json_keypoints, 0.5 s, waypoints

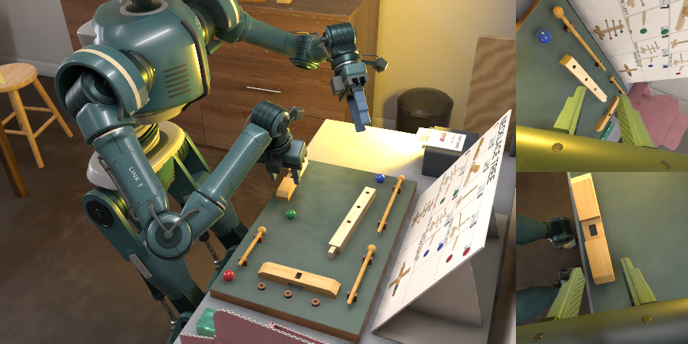R 355 -22 82, -2 36 -93, 100 5 -1, 46. L 499 82 191, 45 -59 -67, 35 -57 74, 40. Base. Camera 777 -987 853, -37 72 -58, 91 41 -6
{"right": {"points": [357.4, -65.4, 193.9, 321.6, -23.9, 82.2, 387.4, -20.6, 81.8]}, "left": {"points": [444.3, 153.1, 271.0, 509.4, 65.4, 213.0, 488.3, 99.4, 168.6]}, "base": [0.0, 0.0, 0.000]}

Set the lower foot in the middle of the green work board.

{"right": {"points": [358.2, -63.0, 193.9, 321.2, -21.6, 82.5, 387.0, -18.0, 81.5]}, "left": {"points": [482.4, 96.4, 261.7, 537.1, 28.6, 173.9, 489.2, 51.6, 146.6]}, "base": [-0.1, 0.1, 0.000]}
